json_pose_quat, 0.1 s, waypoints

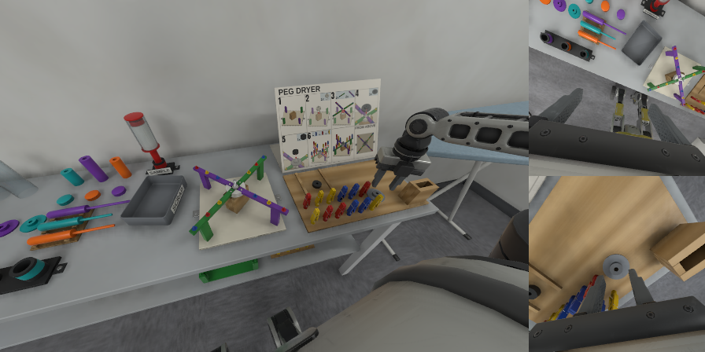R 303 -528 66, 0 0 -100, -65 -76 0, 40. L 437 230 425, 0 0 -100, 0 -100 0, 110. Base. Head -24 45. Camera 114 -33 475, 65 -29 -71, -41 -91 0
{"right": {"position": [0.303, -0.528, 0.066], "rotation": [0.002, 0.939, -0.344, 0.000], "gripper": 0.040}, "left": {"position": [0.437, 0.230, 0.425], "rotation": [0.000, -1.000, 0.000, 0.000], "gripper": 0.110}, "base": [0.000, 0.000, 0.000], "head": [-0.419, 0.784]}

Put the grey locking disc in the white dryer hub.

{"right": {"position": [0.304, -0.528, 0.056]}, "left": {"position": [0.437, 0.229, 0.425]}, "base": [0.001, 0.000, 0.000], "head": [-0.420, 0.779]}
